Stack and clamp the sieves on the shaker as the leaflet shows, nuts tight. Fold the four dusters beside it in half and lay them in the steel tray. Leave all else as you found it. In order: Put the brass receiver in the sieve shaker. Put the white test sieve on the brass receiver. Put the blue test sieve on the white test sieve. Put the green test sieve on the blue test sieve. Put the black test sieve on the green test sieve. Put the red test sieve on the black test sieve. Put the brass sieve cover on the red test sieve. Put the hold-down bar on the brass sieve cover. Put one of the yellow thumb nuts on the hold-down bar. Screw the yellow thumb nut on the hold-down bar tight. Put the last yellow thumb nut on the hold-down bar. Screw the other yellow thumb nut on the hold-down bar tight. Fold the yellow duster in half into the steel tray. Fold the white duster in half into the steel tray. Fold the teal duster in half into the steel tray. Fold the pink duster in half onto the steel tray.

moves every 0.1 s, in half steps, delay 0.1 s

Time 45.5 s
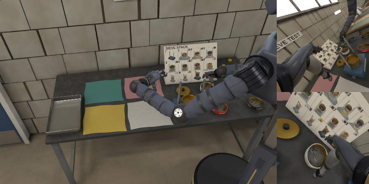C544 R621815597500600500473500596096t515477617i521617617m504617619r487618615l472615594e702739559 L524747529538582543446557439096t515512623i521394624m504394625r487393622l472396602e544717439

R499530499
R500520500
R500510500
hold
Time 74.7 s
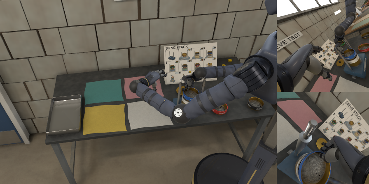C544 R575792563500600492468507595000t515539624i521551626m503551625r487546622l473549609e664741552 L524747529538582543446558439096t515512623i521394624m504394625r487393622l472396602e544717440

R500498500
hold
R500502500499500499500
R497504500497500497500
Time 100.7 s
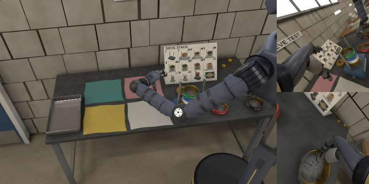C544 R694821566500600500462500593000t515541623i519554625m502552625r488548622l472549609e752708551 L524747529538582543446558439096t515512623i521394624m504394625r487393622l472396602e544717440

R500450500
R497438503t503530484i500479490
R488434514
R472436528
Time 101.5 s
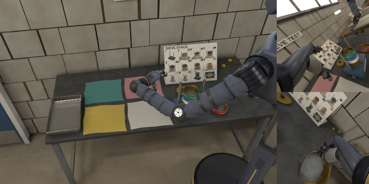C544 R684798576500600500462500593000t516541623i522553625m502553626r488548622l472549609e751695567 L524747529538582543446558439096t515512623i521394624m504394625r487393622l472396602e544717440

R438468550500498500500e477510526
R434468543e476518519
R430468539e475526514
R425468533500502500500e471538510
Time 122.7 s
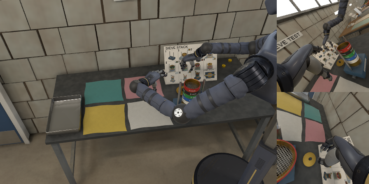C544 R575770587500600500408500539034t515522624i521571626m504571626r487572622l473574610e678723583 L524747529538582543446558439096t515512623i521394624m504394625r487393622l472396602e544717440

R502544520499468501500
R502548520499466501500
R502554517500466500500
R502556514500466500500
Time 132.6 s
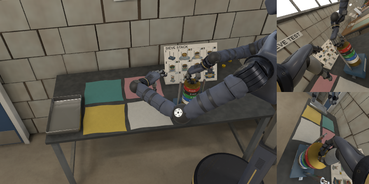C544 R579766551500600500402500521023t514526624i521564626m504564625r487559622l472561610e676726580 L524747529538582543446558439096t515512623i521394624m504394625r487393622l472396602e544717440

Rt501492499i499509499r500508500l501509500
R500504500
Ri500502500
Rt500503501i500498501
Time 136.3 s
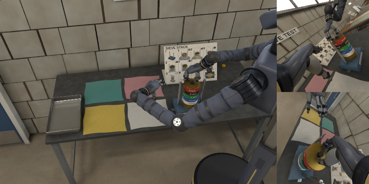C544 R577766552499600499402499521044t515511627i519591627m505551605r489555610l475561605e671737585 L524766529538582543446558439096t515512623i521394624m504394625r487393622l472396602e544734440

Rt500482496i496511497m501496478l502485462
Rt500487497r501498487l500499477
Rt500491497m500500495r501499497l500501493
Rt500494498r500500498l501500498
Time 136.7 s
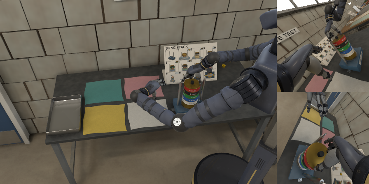C544 R577767552499600499402499521070t515489623i515605624m506543577r489541571l478538563e671738584 L524766529538582543446558439096t515512623i521394624m504394625r487393622l472396602e544734440

R500498500r500500495l501500498
R500484500t500502501r500501497
R500466500r500500498
R500450500t500504501r500500499
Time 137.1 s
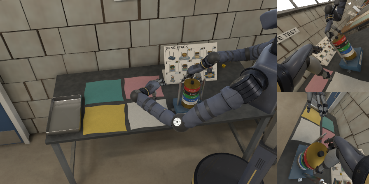C544 R578765552499600499402499521075t515485622i515606624m506544574r490541567l479539560e671737585 L524766529538582543446558439096t515512623i521394624m504394625r487393622l472396602e544734440

R501438501t500511502i500497501
R509430510500502500500t500517502i500488502
R520432525500506500500t500516498
R533456543500516500500t500514492i500486497
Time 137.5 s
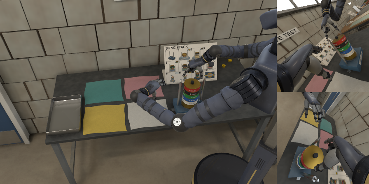C544 R579751554498600499403499522058t515498624i515598625m506544574r490540566l479539560e668732589 L524766529538582543446558439096t515512623i521394624m504394625r487393622l472396602e544734440

R546484558501526499500t500513484i500489491
R556498568500532497500t500510485i500487484
R558502574499532499500t501508490i501489485
R560502575500530500500i501491491e574482517
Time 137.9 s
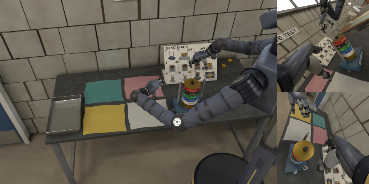C544 R589747567499600500409499541033t515515609i515581614m506544574r490540566l479539560e681730592 L524766529538582543446558439096t515512623i521394624m504394625r487393622l472396602e544734440

R561502574501530499500t501503499i501496497
R563502573501528499500t500503499i500500499
R564502574500526500500t500506499i500498499m500500498r500500498l500500499
R565502573500526500500t500501500m500499500r500500499
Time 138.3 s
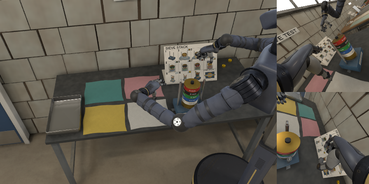C544 R603747584499600500420499560026t516519607i516576607m506544574r490540566l479539560e698725595 L524766529538582543446558439096t515512623i521394624m504394625r487393622l472396602e544734440

R567502569500526500500t500502499i501495499m500500499r500500499
R569504567499524501500t500498500i500500501m500500501r500500501l500500501
R573506566497524503500i500501501
R574506565497524505500e593432489
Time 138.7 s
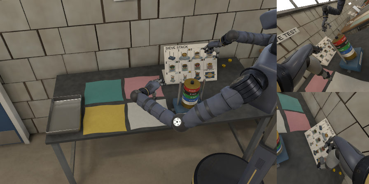C544 R618748599498600499433499575022t516521606i517573607m506544574r490540566l479539559e717716594 L524766529538582543446558439096t515512623i521394624m504394625r487393622l472396602e544734440

R575506562497522508500
R578508559495520510500
R579508558497518508500
R578508559497516508500
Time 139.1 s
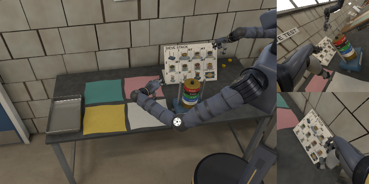C544 R635750613491600497447498585024t516520606i517574608m506544574r490540566l479539560e735695590 L524766529538582543446558439096t515512623i521394624m504394625r487393622l472396602e544734440

R578508559495516507500
R578508559495518507500
R578506559497518508500
R579508558498516507500
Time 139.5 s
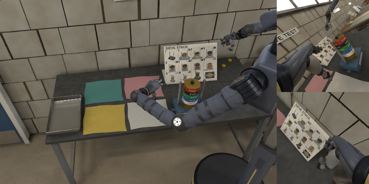C544 R652752626485599495458498591024t516520606i517574608m506544574r490540566l479539560e741670585 L524766529538582543446558439096t515512623i521394624m504394625r487393622l472396602e544734440

R579508558497516505500
R578508559495516507500
R578508559497516508500
R571508552498516507500
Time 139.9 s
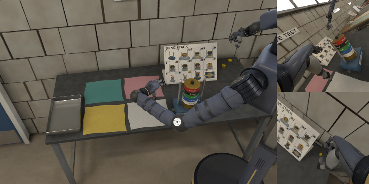C544 R669753640479598495470499595024t516520606i517574608m506544574r490540566l479539560e741660582 L524766529538582543446558439096t515512623i521394624m504394625r487393622l472396602e544734440

R561506544497514505500
R548504535497510503500
R531502526499506501500
R515502514501504501500
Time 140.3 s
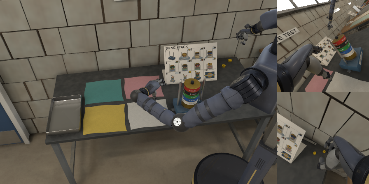C544 R681755649475597495478500598024t516520606i517574608m506544574r490540566l479539560e739656582 L524766529538582543446558439096t515512623i521394624m504394625r487393622l472396602e544734440

hold
R501500499500500500500
hold
hold
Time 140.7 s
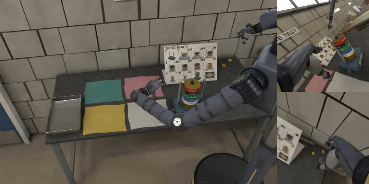C544 R682755650475597495480499598024t516520606i517574608m506544574r490540566l479539560e739657582 L524766529538582543446557439096t515512623i521394624m504394625r487393622l472396602e544734440

hold
R497504500 L500504500
R500514500e500518500 L501514499e500516500
R500528500e500528500 L501528499e500530500
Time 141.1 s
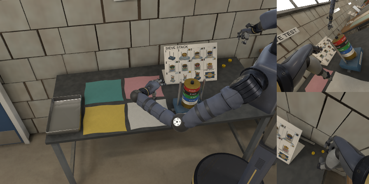C544 R682755650475597495479499598024t516520606i517574608m506544574r490540566l479539560e739659582 L524766529538582543446558439096t515512623i521394624m504394625r487393622l472396602e544735440

R500538500e500538500 L500538500e500538500
R500546500e503546500 L499546501e500540503
R500548500e503550500 L500548500e500542503
R500544500e503544500 L500542500e501540501
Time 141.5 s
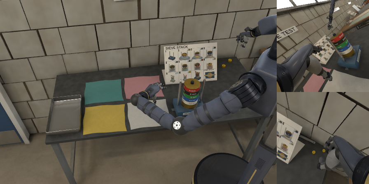C544 R682765650475597495479499598024t516520606i517574608m506544574r490540566l479539560e740668582 L524776529538582543446558439096t515512623i521394624m504394625r487393622l472396602e544744440

R501540499e500540500 L500538500e501538501
R501536499e500536500 L500536500e500538500
R499536499e500538500 L499538499e499538499
R499538501e500540500 L499540499e500540500
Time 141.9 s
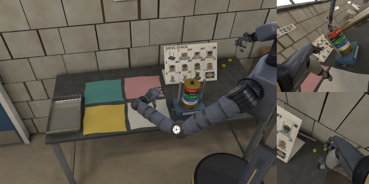C544 R682774650475597495480499598024t516520606i517574608m506544574r490540566l479539560e740677582 L524785529538582543446558439096t515512623i521394624m504394625r487393622l472396602e544753441

R500538500e500538500 L500538500e500540500
R500538500e500538500 L501538501e500540500
R500540500e500540500 L500540500e500540500
R500540500e500540500 L499540499e500540500
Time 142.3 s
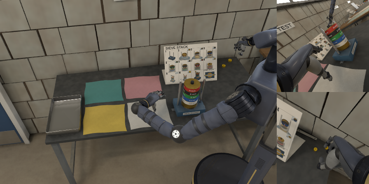C544 R682781650475597495479499598024t516520606i517574608m506544574r490540566l479539560e740684582 L524792529538582543446558439096t515512623i521394624m504394625r487393622l472396602e544760441

R501538499e500538500 L500538500e499538499
R501538499e501538499 L500538500e499538499
R500540500e500542500 L500540500e500540500
R499540499e500540500 L500540500e500542500
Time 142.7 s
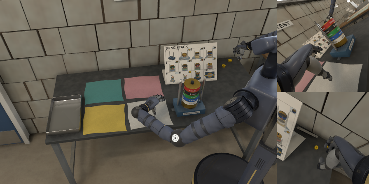C544 R682791650475597495479499598024t516520606i517574608m506544574r490540566l479539560e740695582 L524802529538582543446557439096t515512623i521394624m504394625r487393622l472396602e544771441

R500538500e499538499 L500538500e500542500
R500530500e496530498 L501532499e499540496
R500520500e496520498 L501522499e499530496
R499510499
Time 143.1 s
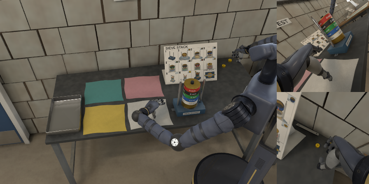C544 R682799650475597495480499598024t516520606i517574608m506544574r490540566l479539560e739702582 L524810529538582543446557439096t515512623i521394624m504394625r487393622l472396602e544779440

hold
L500500500
hold
hold
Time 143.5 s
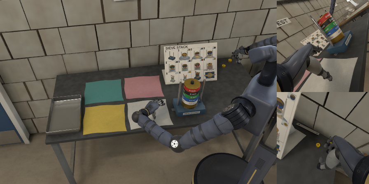C544 R682800650475597495479499598024t516520606i517574608m506544574r490540566l479539560e740702582 L524811529538582543446558439096t515512623i521394624m504394625r487393622l472396602e544779440

hold
Rt509504503i499506503m500500503
Rt530518503i500526508m499505525r500499512l500499503
Rt547539495i504551501m497543550r498516541l498504524
Rt544556480i506555491m496596534r493563552l490534543
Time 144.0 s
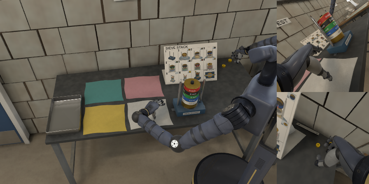C544 R682800650475597495479499598025t544535610i516600616m505549601r490539581l477537566e740702582 L524811529538582543446558439096t515512623i521394624m504394625r487393622l472396602e544779440

Rt519563468i508542483m497602503r493598525l485572531
Rt496551468i507518489m503570479r494590492l485575506
Rt490529478i505507493m503516490r499540485l487549487
Rt491510493i500496504r500508494
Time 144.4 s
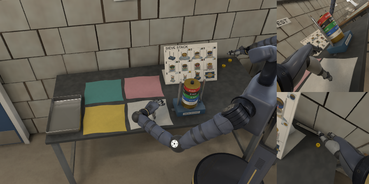C544 R682800650475597495479499598029t564600574i525640600m504649606r482640604l463614594e740702582 L524811529538582543446558439096t515512623i521394624m504394625r487393622l472396602e544779440

Rt495489509i493469522m500463519r501482511l498503498
Rt489473516i490437529m500418505r503439510l503470513
Rt478460512i495416518m501406471r506410479l512432502
Rt467455498i499435504m502433451r506423454l516426473
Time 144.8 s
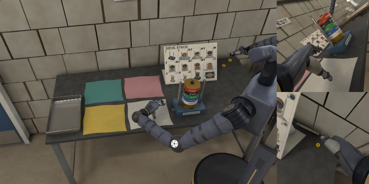C544 R682800650475597495479499598000t550579588i516584629m504568616r486576618l467587604e740702582 L524811529538582543446558439096t515512623i521394624m504394625r487393622l472396602e544779440

Rt473466495i501465496m502475458r504463452l511452457
Rt484481494l506485468
Ri500497499r501499491l503499490
Rt496497498m500500499r500500495l501500496
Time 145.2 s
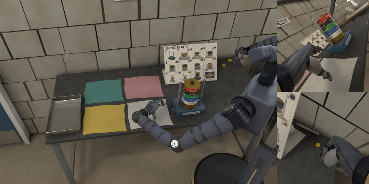C544 R682800650475597495479499598000t524546582i517549625m506543575r490539570l477538563e740702582 L524811529538582543446558439096t515512623i521394624m504394625r487393622l472396602e544779440

R494504511504496499500i500498500r500501496
R487512525511492501500t498498499
R479520540517486501500l500500499
R472522552523482498500
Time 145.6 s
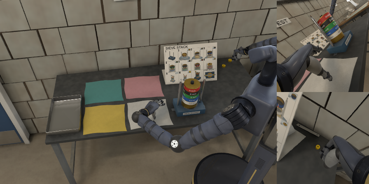C544 R679802655475597501473492596000t521544580i518546624m506543575r490540566l478539560e741710584 L524811529538582543446558439096t515512623i521394624m504394625r487393622l472396602e544779440

R469526558526482499500i500502501
R466526560527482500500i500502501
R466524560527480500500
R470524559527480500500
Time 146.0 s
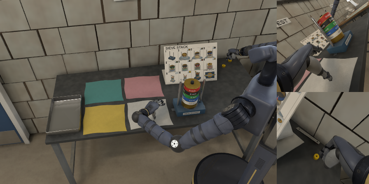C544 R672808668474595516459474588000t521544580i518548625m506543575r490540566l478539560e739728587 L524811529538582543446557439096t515512623i521394624m504394625r487393622l472396602e544779440

R475522552525480501500
R476518543524482500500
R478516538518486500500
R480518534511492501500
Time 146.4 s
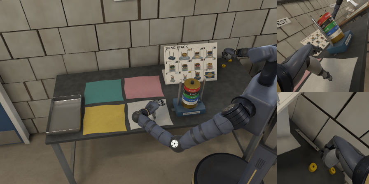C544 R667813678472592528448461576000t521544580i518547624m506543575r490540566l478539560e734740590 L524811529538582543446557439096t515512623i521394624m504394625r487393622l472396602e544779440

R480514534506496500500
R480518531503498500500
R474520534
R471526534
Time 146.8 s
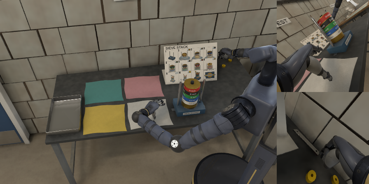C544 R662817685470591530447458574000t521544580i518547624m506543575r490540566l478539560e725743596 L524811529538582543446557439096t515512623i521394624m504394625r487393622l472396602e544779440

R473522530501500499500
R479518522
R486512515
R491508511
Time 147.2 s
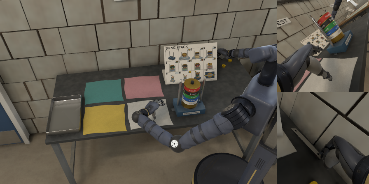C544 R657821690471591530446458573000t521544580i518547624m506543575r490540566l478539560e716747599 L524811529538582543446557439096t515512623i521394624m504394625r487393622l472396602e544779440

R495504507
R499502501
hold
hold
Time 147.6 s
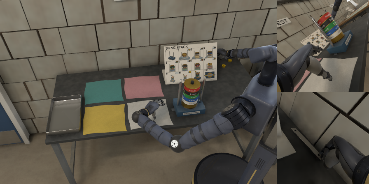C544 R656822691471591531447458573000t521544580i518547624m506543575r490540566l478539560e714747599 L524811529538582543446558439096t515512623i521394624m504394625r487393622l472396602e544779440

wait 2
R500506500
R500512500
R500512500
R500512500
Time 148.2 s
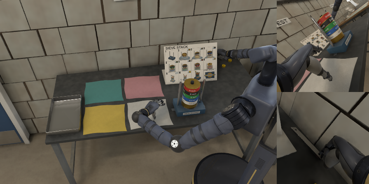C544 R656823691471591531447458573000t521544580i518547624m506543575r490540566l478539560e714748599 L524811529538582543446558439096t515512623i521394624m504394625r487393622l472396602e544779440

R499512499
R499508499
hold
Ri499501500
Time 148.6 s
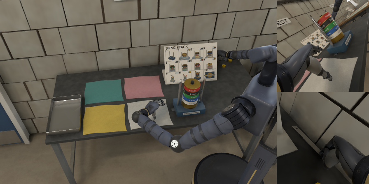C544 R656825691471591531447458573000t521544580i518547624m506543575r490540566l478539560e713750599 L524811529538582543446558439096t515512623i521394624m504394625r487393622l472396602e544779440

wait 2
R504504499i499502501
R510504499
R516504497
R520504495
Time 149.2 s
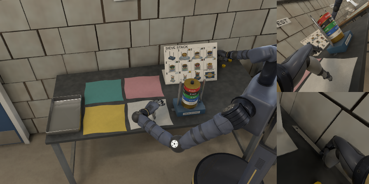C544 R657825691470591531447458573000t521544580i517550625m506543575r490540566l478539560e714750599 L524811529538582543446558439096t515512623i521394624m504394625r487393622l472396602e544779440

R527502497i500499500
R527502494
R529502493i500498499
R526502493i500496499
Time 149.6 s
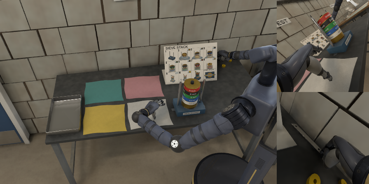C544 R662825690471591531447458573000t521544580i517551625m506543575r490540566l478539560e718749598 L524811529538582543446558439096t515512623i521394624m504394625r487393622l472396602e544779440

R526502493i500497499
R526500493i500501500
R526498493
R526500493e511488498
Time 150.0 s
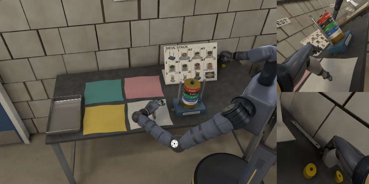C544 R668826688471591531447458573000t521544580i517547624m506543575r490540566l478539560e721748596 L524811529538582543446558439096t515512623i521394624m504394625r487393622l472396602e544779440

R526500493
R524498494
R524498494
R525500491
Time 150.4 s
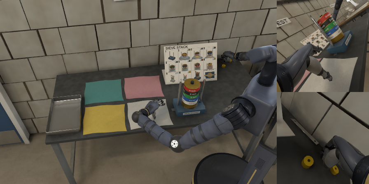C544 R674825687471591531447458573000t521544580i517548624m506543575r490540566l478539560e724746595 L524811529538582543446558439096t515512623i521394624m504394625r487393622l472396602e544779440

R520500493
R520500495
R516500497
R511500498
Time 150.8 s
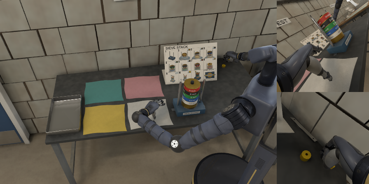C544 R678826685471591531447458573000t521544580i517548624m506543575r490540566l478539560e726745594 L524811529538582543446558439096t515512623i521394624m504394625r487393622l472396602e544779440

hold
R501500499
hold
hold
R493492498
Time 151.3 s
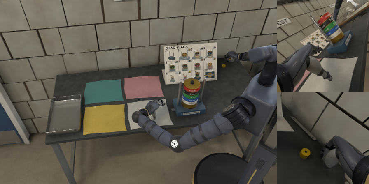C544 R679826685471591531447458573000t521544580i517548624m506543575r490540566l478539560e726745594 L524811529538582543446558439096t515512623i521394624m504394625r487393622l472396602e544779440

R485484498
R471484504
R463488509
R457494512
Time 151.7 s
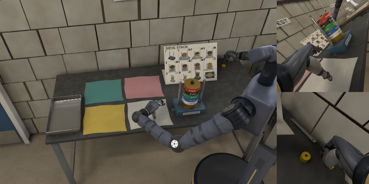C544 R675823686471591531447458573000t521544580i517548624m506543575r490540566l478539560e726744595 L524811529538582543446558439096t515512623i521394624m504394625r487393622l472396602e544779440

R455498513
R455500513
R457498515
R457498515
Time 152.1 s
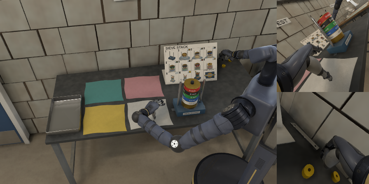C544 R665822688471591530447458573000t521544580i517548624m506543575r490540566l478539560e720746598 L524811529538582543446557439096t515512623i521394624m504394625r487393622l472396602e544779440

R458500513
R466508509
R478514506
R490514504
